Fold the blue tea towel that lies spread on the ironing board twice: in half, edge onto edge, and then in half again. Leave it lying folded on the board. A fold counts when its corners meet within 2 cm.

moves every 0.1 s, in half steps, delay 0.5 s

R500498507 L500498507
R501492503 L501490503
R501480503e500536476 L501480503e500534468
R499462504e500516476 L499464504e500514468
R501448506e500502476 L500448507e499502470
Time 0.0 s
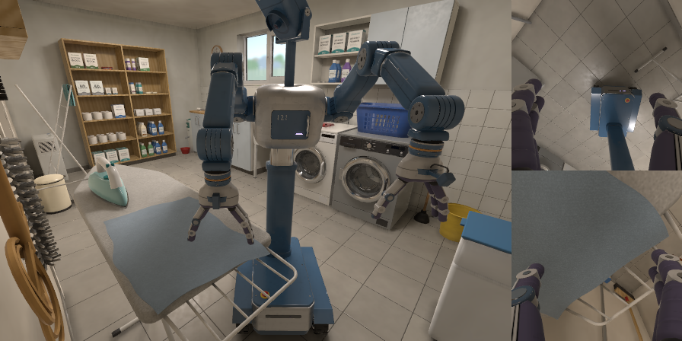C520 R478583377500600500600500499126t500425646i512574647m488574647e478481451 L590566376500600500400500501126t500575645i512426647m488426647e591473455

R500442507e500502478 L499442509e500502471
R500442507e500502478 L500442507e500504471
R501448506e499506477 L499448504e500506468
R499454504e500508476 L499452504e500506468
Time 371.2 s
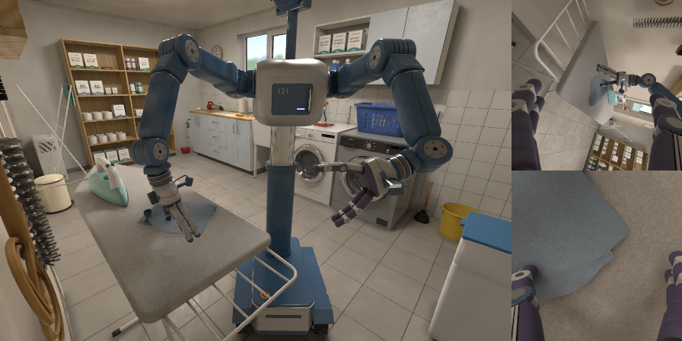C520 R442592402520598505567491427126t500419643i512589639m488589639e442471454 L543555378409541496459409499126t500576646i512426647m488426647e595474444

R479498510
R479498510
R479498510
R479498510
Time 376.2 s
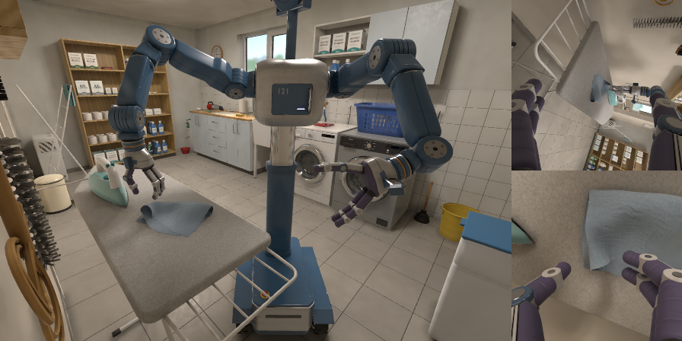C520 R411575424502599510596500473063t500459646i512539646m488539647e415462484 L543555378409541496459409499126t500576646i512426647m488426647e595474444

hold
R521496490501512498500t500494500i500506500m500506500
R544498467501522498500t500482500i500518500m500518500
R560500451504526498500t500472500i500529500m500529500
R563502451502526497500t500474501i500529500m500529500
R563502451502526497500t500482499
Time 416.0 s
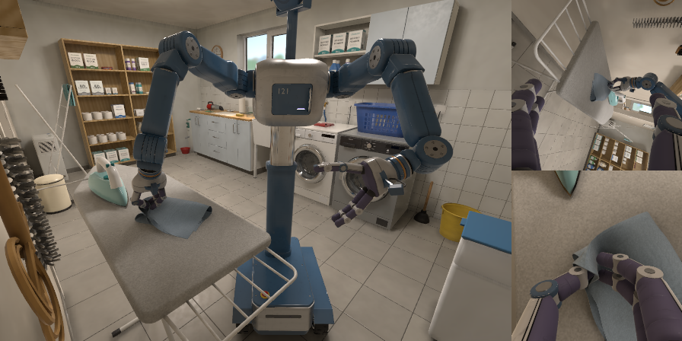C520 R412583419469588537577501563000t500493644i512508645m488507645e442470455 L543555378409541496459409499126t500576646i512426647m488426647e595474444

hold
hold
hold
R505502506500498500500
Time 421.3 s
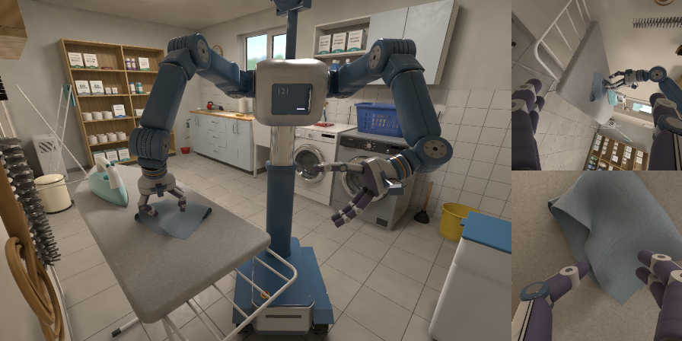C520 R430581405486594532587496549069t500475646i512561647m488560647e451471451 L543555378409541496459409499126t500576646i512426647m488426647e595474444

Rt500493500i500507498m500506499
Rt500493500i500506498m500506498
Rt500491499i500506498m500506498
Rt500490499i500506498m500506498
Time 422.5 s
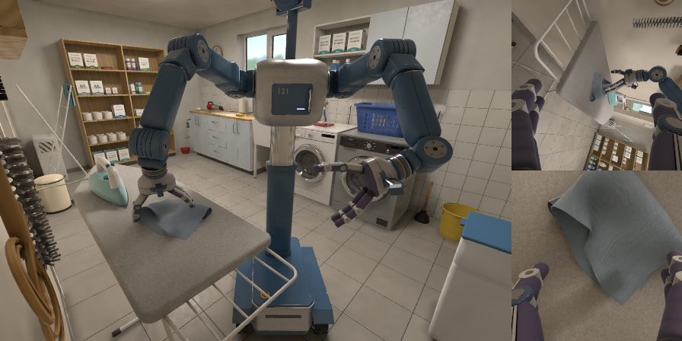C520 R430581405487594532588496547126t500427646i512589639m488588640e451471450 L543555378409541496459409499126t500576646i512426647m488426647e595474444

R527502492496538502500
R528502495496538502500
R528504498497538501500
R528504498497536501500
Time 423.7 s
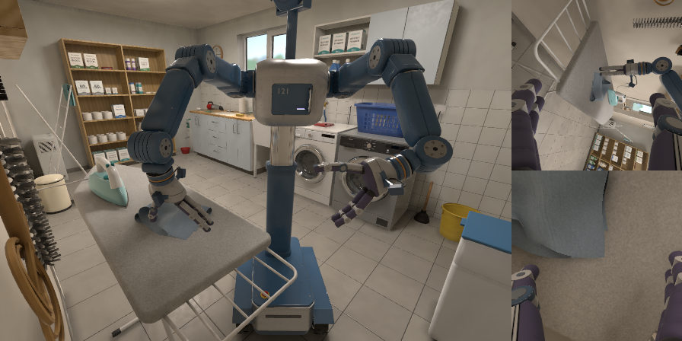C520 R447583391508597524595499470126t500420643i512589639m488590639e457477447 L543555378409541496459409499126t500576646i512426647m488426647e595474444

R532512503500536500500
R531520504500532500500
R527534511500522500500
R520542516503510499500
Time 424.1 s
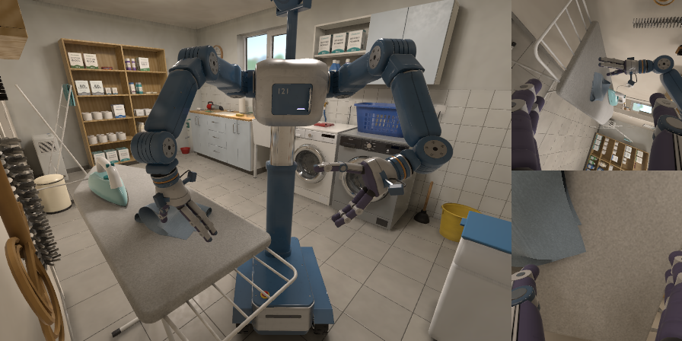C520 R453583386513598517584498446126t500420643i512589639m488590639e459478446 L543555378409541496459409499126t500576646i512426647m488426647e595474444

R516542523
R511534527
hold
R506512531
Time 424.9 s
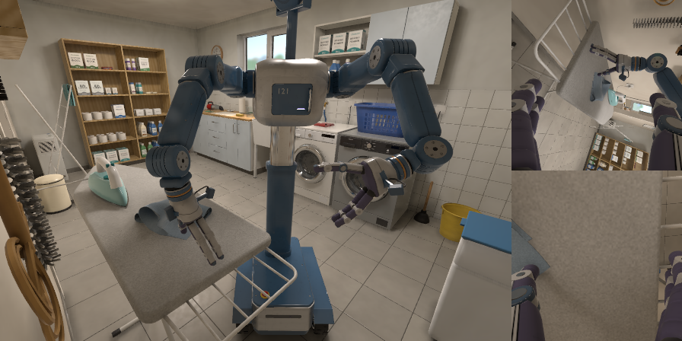C520 R461591380516598510567497426126t500420643i512589639m488590639e463485444 L543555378409541496459409499126t500576646i512426647m488426647e595474444

hold
R504510534
hold
R505510535508500498500
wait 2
R506516538
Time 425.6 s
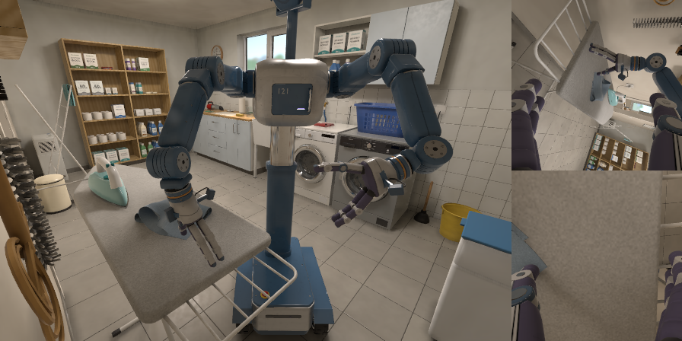C520 R461591380516598510567496426126t500420643i512589639m488590639e463485444 L543555378409541496459409499126t500576646i512426647m488426647e595474444

R506522541
R506526541
R507526539
R506522538
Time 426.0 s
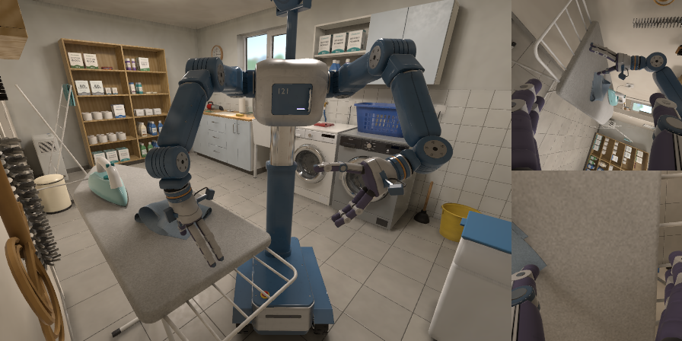C520 R461591380516598510567497426126t500420643i512589639m488590639e463486444 L543555378409541496459409499126t500576646i512426647m488426647e595474444

hold
hold
hold
hold
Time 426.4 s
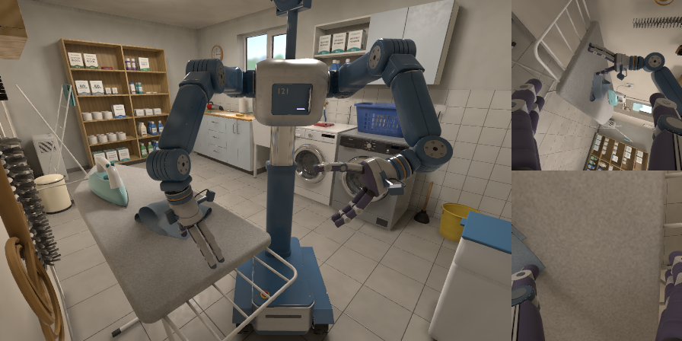C520 R461593380516598510567497426126t500420643i512589639m488590639e463488444 L543555378409541496459409499126t500576646i512426647m488426647e595474444

R513512538
R519510540504502498500
R525508539501502498500
R524506536
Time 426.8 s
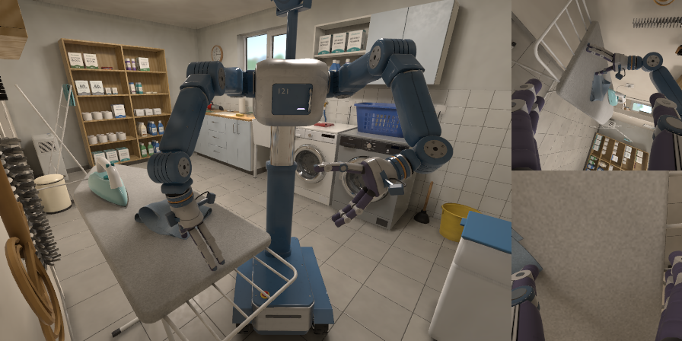C520 R461594380516598511568497426126t500420643i512589639m488590639e463488444 L543555378409541496460409499126t500576646i512426647m488426647e595474444

R524504533
R520504531501500498500
R519502530
R517500528498502499500
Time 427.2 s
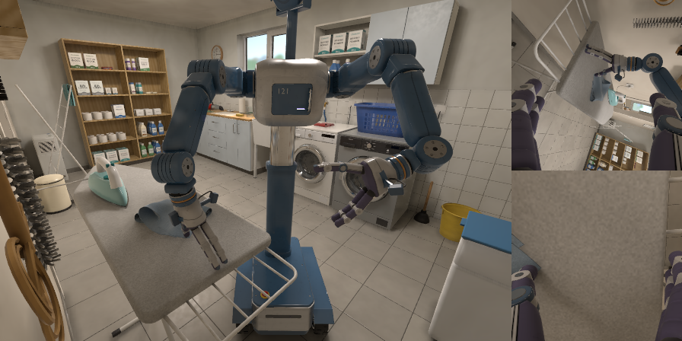C520 R464594382515598511568497426126t500418642i512589639m488590639e464485444 L543555378409541496459409499126t500576646i512426647m488426647e595474444

R516500526
R515498525
R512498525
R512498525
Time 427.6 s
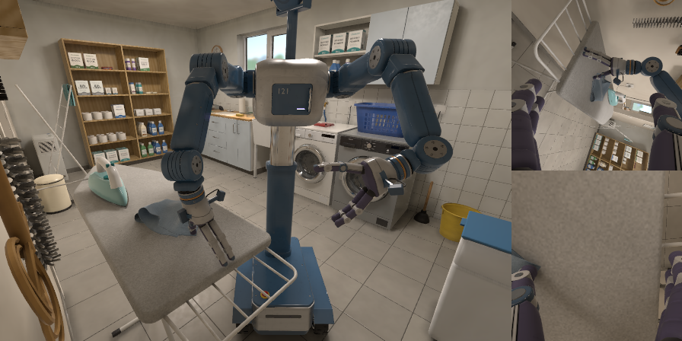C520 R468594385515598511568497427126t500418642i512589639m488590639e466482444 L543555378409541496459409499126t500576646i512426647m488426647e595474444

R512500525
R512500525
R509500518
hold
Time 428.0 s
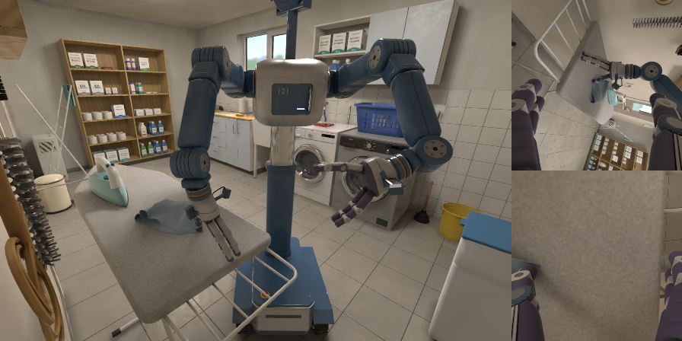C520 R471594388515598510568497426126t500419642i512589639m488590639e467478445 L543555378409541496460409499126t500576646i512426647m488426647e595474444

hold
hold
R498482503
R496464502
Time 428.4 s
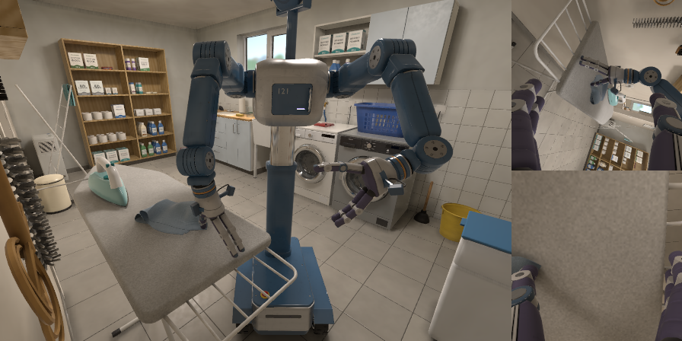C520 R473594392515598510568497426126t500419642i512589639m488590639e468475445 L543555378409541496460409499126t500576646i512426647m488426647e595474444

R489454498
R482458495
R471474490
R460488487
R457498488
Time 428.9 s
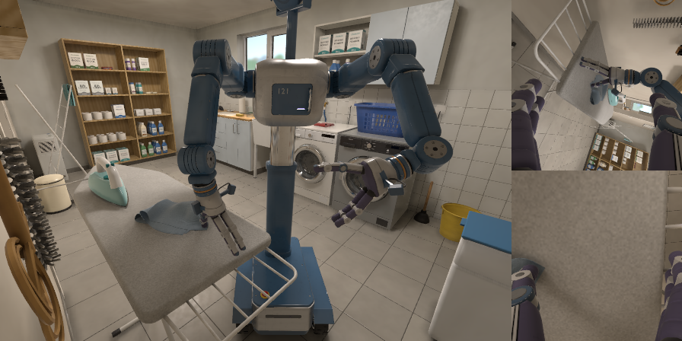C520 R473591392516598510567497426126t500420643i512589639m488590639e468472446 L543555378409541496459409499126t500576646i512426647m488426647e595474444

R457498488
R461498493
R467500499
R473506504
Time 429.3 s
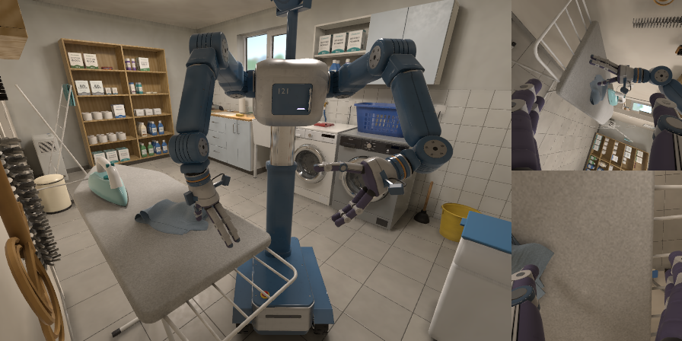C520 R468586389516598510567496426126t500420643i512589639m488590639e465471447 L543555378409540496460409499126t500576646i512426647m488426647e595474444

R478514507502500501500
R482520512
R488520514
R494512515
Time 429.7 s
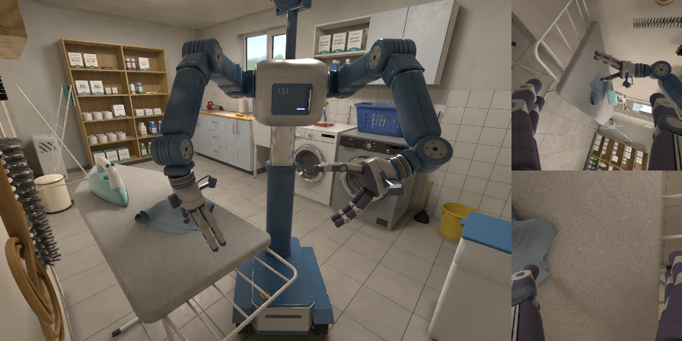C520 R460586386516598510567496426126t500420643i512589639m488590639e460475447 L543555378409541496459409499126t500576646i512426647m488426647e595474444

hold
hold
hold
hold
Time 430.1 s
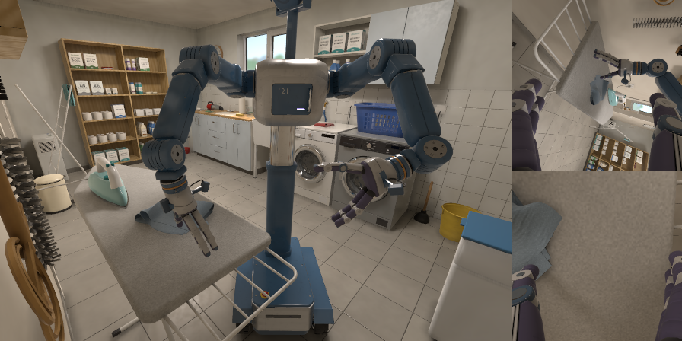C520 R456589385516598510567497426126t500420643i512589639m488590639e459479446 L543555378409541496459409499126t500576646i512426647m488426647e595474444

hold
hold
hold
R503502517
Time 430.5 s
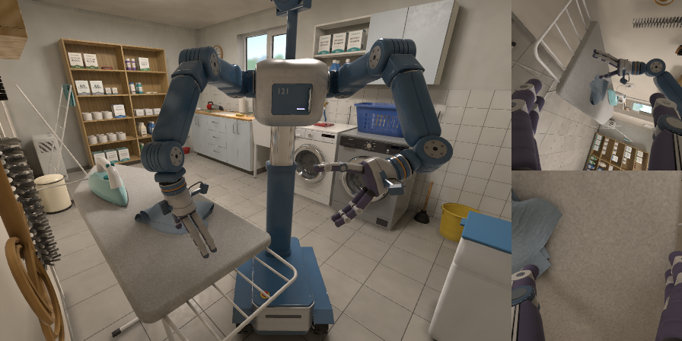C520 R456590385516598510567496426126t500420643i512589639m488590639e459479446 L543555378409541496459409499126t500576646i512426647m488426647e595474444

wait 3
R504506519
R504512522
R506514523
R505514521
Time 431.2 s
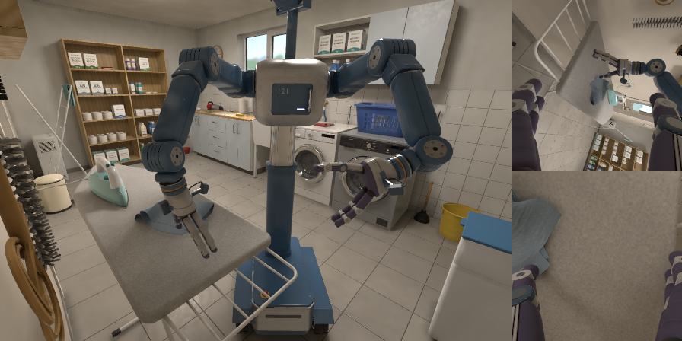C520 R456590385516598510567496426126t500420643i512589639m488590639e459479446 L543555378409541496459409499126t500576646i512426647m488426647e595474444

R505514518
R503514517500500500500
R502508516
R502504516
hold
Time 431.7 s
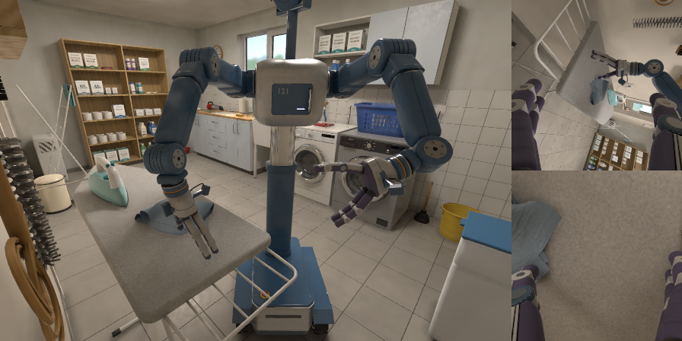C520 R457592387516598510567497426126t500420643i512589639m488590639e459480446 L543555378409541496459409499126t500576646i512426647m488426647e595474444

hold
hold
R506502509
R514502507
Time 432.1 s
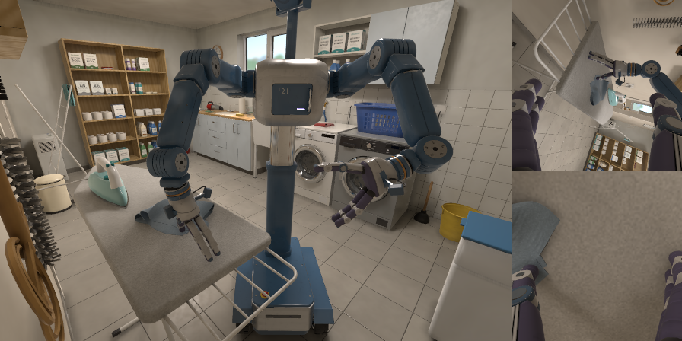C520 R458594388515598510568497427126t500419643i512589639m488590639e459480446 L543555378409541496459409499126t500576646i512426647m488426647e595474444

R520502506
R520500506t500502501
R520500506
R518500505
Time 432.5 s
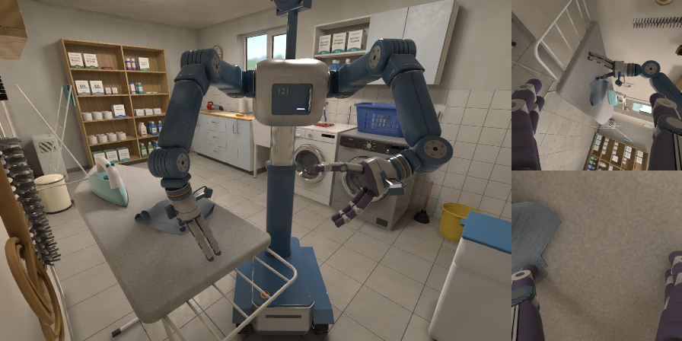C520 R458594388515598511568498427126t500419642i512589639m488590639e460480446 L543555378409541496459409499126t500576646i512426647m488426647e595474444

R518500505
R518498505
R520498506
R519498508
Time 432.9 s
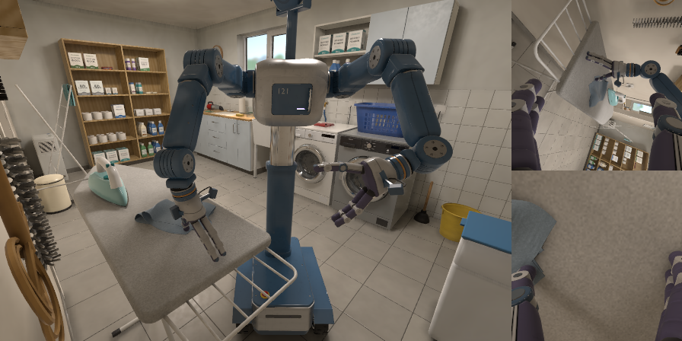C520 R462594388515598511568498427126t500417641i512589639m488590639e462480445 L543555378409541496459409499126t500576646i512426647m488426647e595474444

hold
R505498506
hold
hold
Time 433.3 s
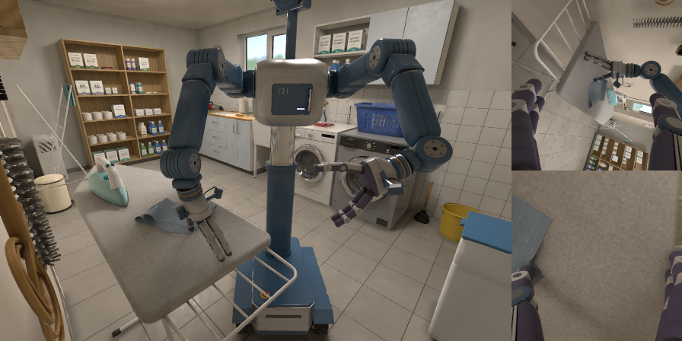C520 R466594388515598511568498427126t500417641i512589639m488590639e464479445 L543555378409541496459409499126t500576646i512426647m488426647e595474444

hold
R497474501
R492448494
R482436502495502497500
R473444522493502495500
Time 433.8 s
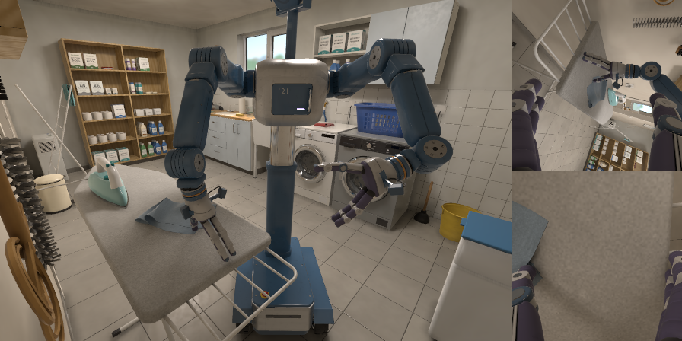C520 R467594388515598511568497427126t500417641i512589639m488590639e465479445 L543555378409541496459409499126t500576646i512426647m488426647e595474444

R464452538493500495500
R462456542493500495500
R461462546495500494500
R459470550496500495500
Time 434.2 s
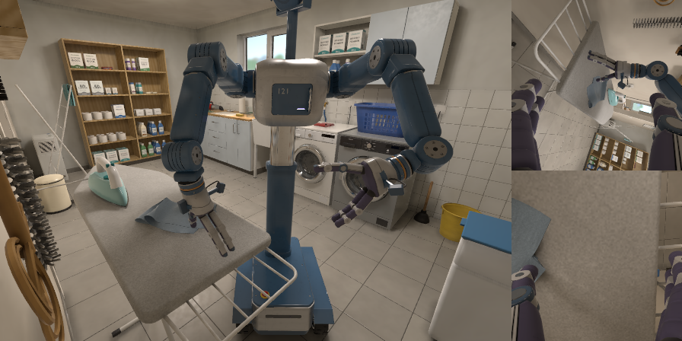C520 R466586386516598509567496426126t500419643i512589639m488590639e464473446 L543555378409540496460409499126t500576646i512426647m488426647e595474444

R456480554495500497500
R455490559497502498500
R456496562497502498500
R454496563497500498500
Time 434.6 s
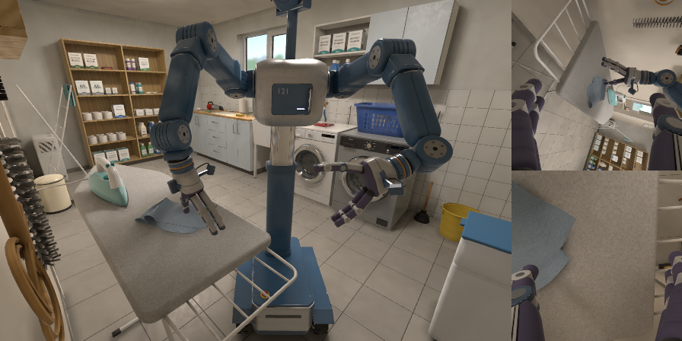C520 R459578394521598504567489427126t500419643i512589639m488590639e454461453 L543555378409540496460409499126t500576646i512426647m488426647e595474444

R454496563498500499500
R455494566498500499500
R456494564499502497500
R459494559499500497500
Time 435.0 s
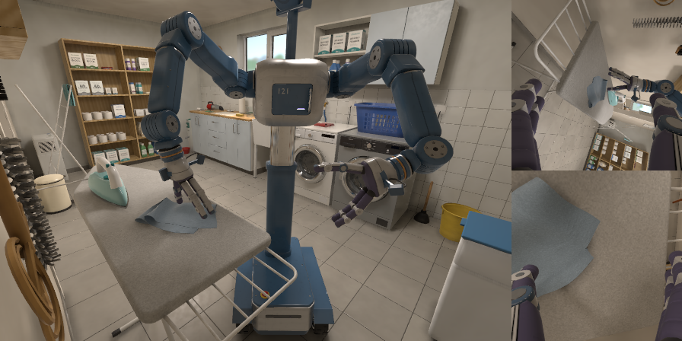C520 R451575404524597500566484427126t500419643i512589639m488590639e441456462 L543555378409540496460409499126t500576646i512426647m488426647e595474444

R466494554
R472494549500500500500
R481494535
hold
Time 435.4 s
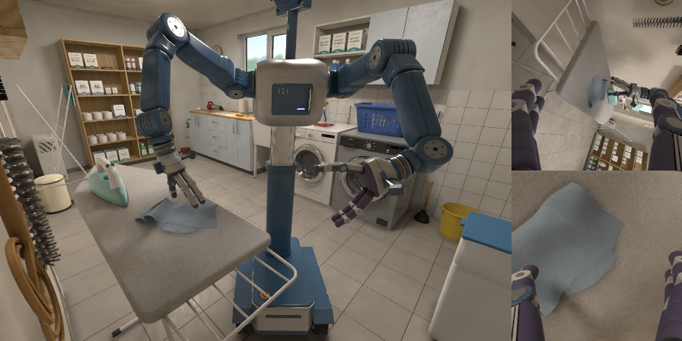C520 R443575415527596498566480428126t500419643i512589639m488590639e425456475 L543555378409540496460409499126t500576646i512426647m488426647e595474444

hold
hold
hold
hold
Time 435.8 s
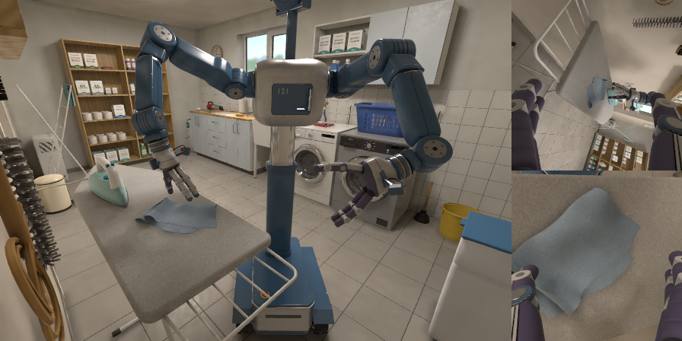C520 R438575422529596496566478428126t500419643i512589639m488590639e415460486 L543555378409541496460409499126t500576646i512426647m488426647e595474444

hold
hold
hold
R496494517
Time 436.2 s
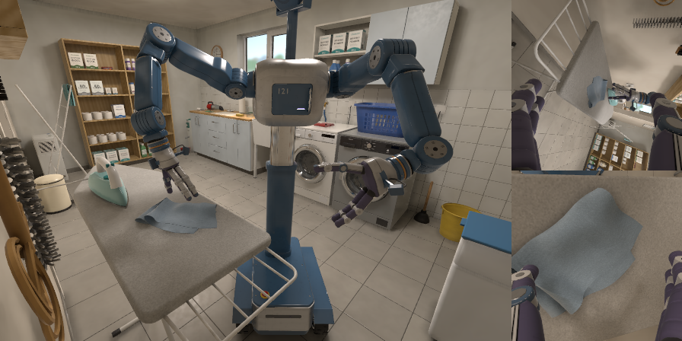C520 R438575422528596497566478428126t500419643i512589639m488590639e415460486 L543555378409541496460409499126t500576646i512426647m488426647e595474444

hold
hold
Rt500498499i500494503m500495502
Ri500488506m500491505
Rt500501500i500485507m500490505
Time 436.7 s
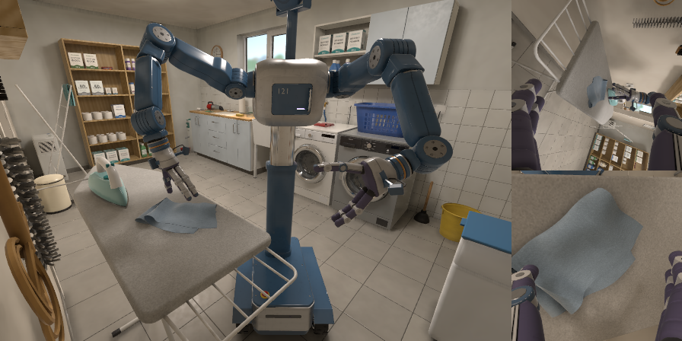C520 R438575422528596497566478428126t500419643i512589639m488590639e415460486 L543555378409541496459409499126t500576646i512426647m488426647e595474444

Rt500518508i500482508m500483508
Rt500520509i500482506m500482507
Rt500518508i500484505m500485506
Rt500510503i500488503m500489503
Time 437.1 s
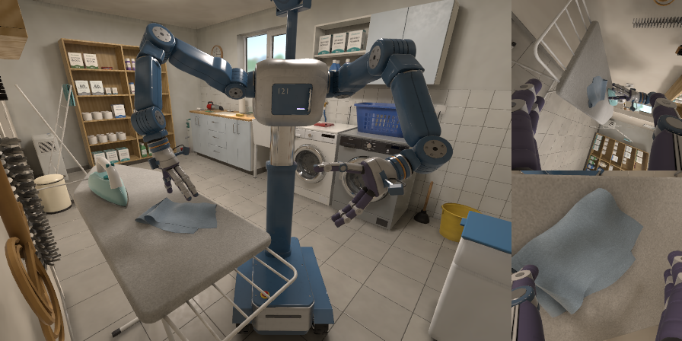C520 R438575422528596497566478428126t500418642i512585641m488586641e415460486 L543555378409541496459409499126t500576646i512426647m488426647e595474444

Rt500504501i500491501m500492501
Rt500503500i500493500
Rt500505501i500494500m500494500
Rt500506501i500494500m500493500
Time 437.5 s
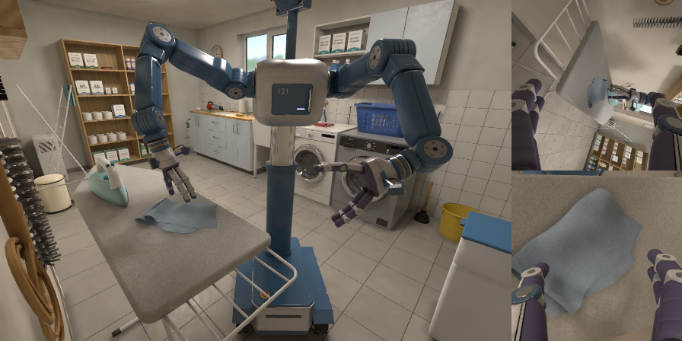C520 R438575422528596497566478428114t500435650i512564649m488568649e415460486 L543555378409541496459409499126t500576646i512426647m488426647e595474444

Rt500507500i500494499m500493500
R492494516502500501500t500506500i500494499m500493500
R479496520501490506500t500506500i500495499m500494500
R463498523500480510500t500508500i500494499m500494499
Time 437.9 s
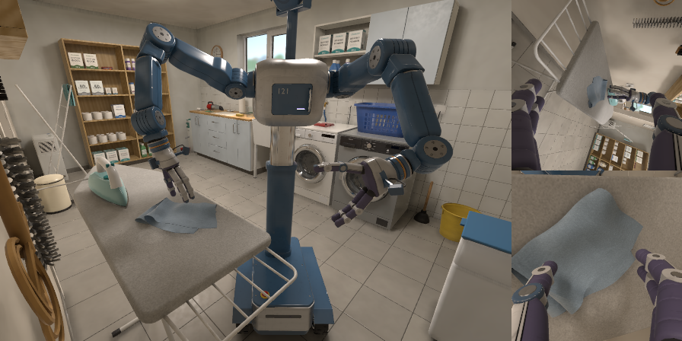C520 R438575422528596497566478428098t500441651i512554650m488559650e415460486 L543555378409541496459409499126t500576646i512426647m488426647e595474444

R454498524501474513500t500508500i500494499m500495499
R453498526500474514500t500508499i500494499m500495499
R455498527500474514500t500508498i500495498m500495498
R454498524500476514500t500508498i500496498m500495498
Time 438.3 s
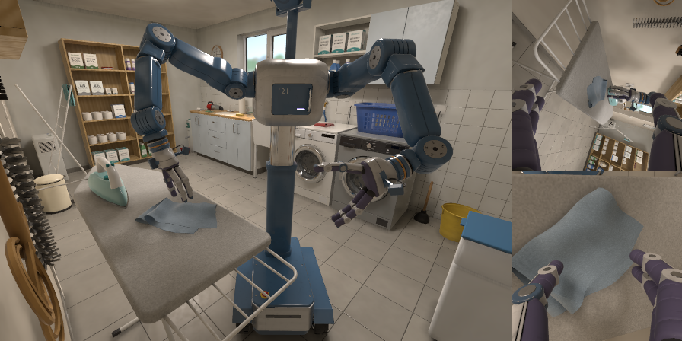C520 R437575422527596498568479430083t500449652i512547649m488551650e414460486 L543555378409541496459409499126t500576646i512426647m488426647e595474444

R454498524500474514500t500509497m500495498
R456498526501474513500t500509497m500495499
R460502526499474512500t500509496
R463506526498474511500t500507497
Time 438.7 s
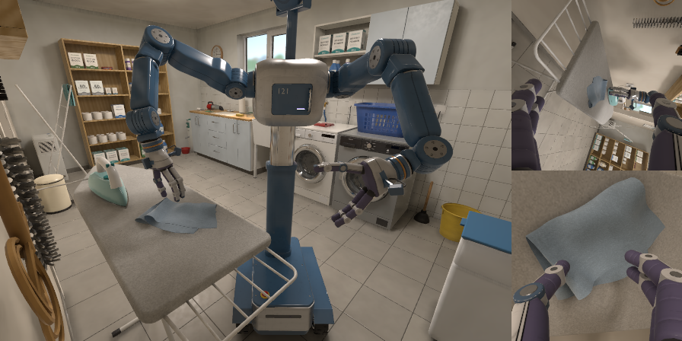C520 R428576425518598501582485444067t500459651i512541648m488544649e413462488 L543555378409541496459409499126t500576646i512426647m488426647e595474444

R470512526497474508500
R477516523497474505500
R484520520496474502500
R486516520496478502500
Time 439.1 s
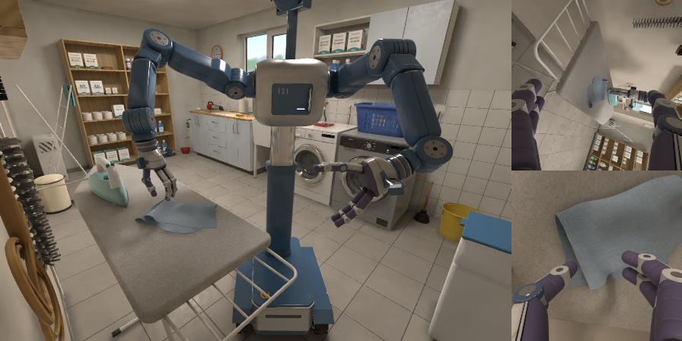C520 R420577426509600502592493461051t500470648i512538647m488539647e410464490 L543555378409541496459409499126t500576646i512426647m488426647e595474444

R492506519497488501500
hold
R498494518
R498492518502500501500
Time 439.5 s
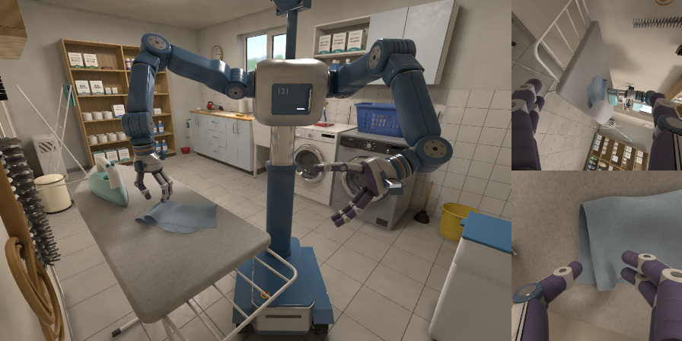C520 R415581428505600501598495479047t500474646i512538647m488538647e409467492 L543555378409541496459409499126t500576646i512426647m488426647e595474444

hold
hold
R501502520
R501512523
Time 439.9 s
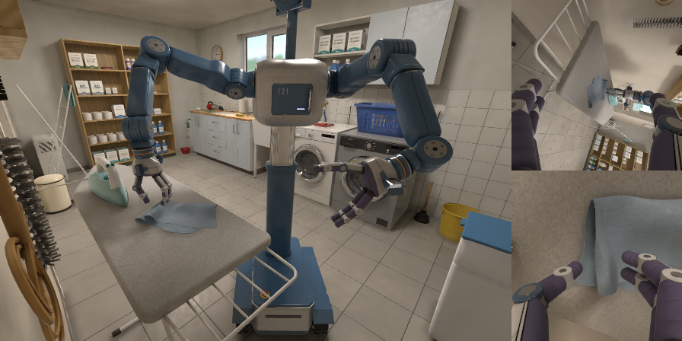C520 R414583428505600499599495485047t500474646i512538647m488538647e408468492 L543555378409541496459409499126t500576646i512426647m488426647e595474444

R500518524
R498516521
R498516518
R499516516
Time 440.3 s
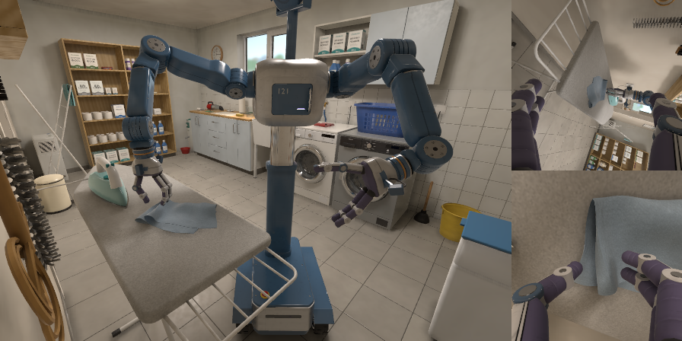C520 R414584428504600499599496485047t500474646i512538647m488538647e408468491 L543555378409541496459409499126t500576646i512426647m488426647e595474444

hold
R499498516
hold
hold
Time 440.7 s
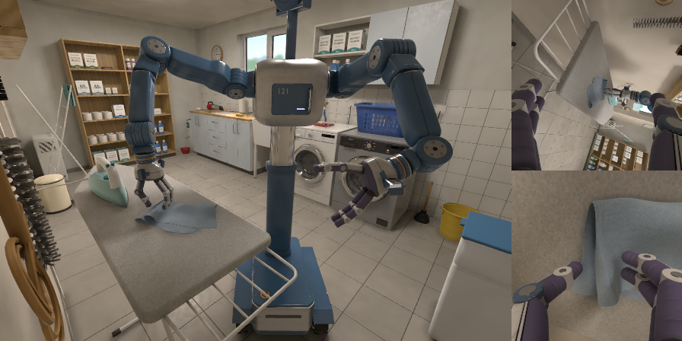C520 R414589429504600500599496485047t500474646i512538647m488538647e410469488 L543555378409541496459409499126t500576646i512426647m488426647e595474444

hold
Rt500507500i500493500m500493500
Rt500512501i500491502m500490502
Rt500513500
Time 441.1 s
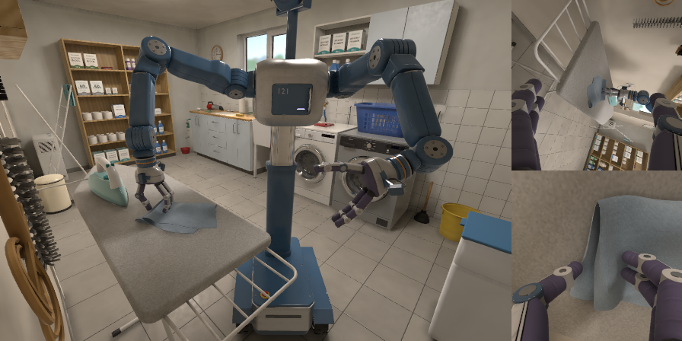C520 R415591429505600500599495485047t500474646i512538647m488538647e410470486 L543555378409541496459409499126t500576646i512426647m488426647e595474444

Rt500510500i500491502m500490501
Ri500489500m500488499
Ri500488500m500487499
Ri500488499m500488499
Ri500488498m500489498
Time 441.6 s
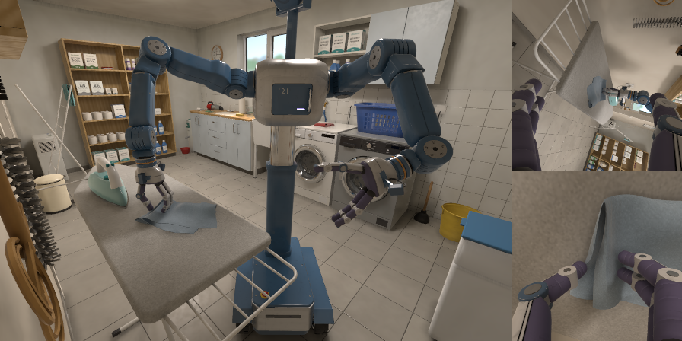C520 R415591429505600500599495485030t500484646i512531648m488530649e410470486 L543555378409541496459409499126t500576646i512426647m488426647e595474444

Ri500491498
hold
hold
Rt500508497i500494499m500493498
